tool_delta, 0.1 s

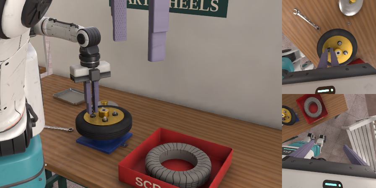R -7 128 522, 0 100 0, 44 0 -90, 128. L -167 493 1025, 0 100 0, 86 0 52, 12. Base. Camera 620, 0 39 92, 100 -1 0

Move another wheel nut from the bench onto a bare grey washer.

R500500500 L500500507500500500488 B500500500
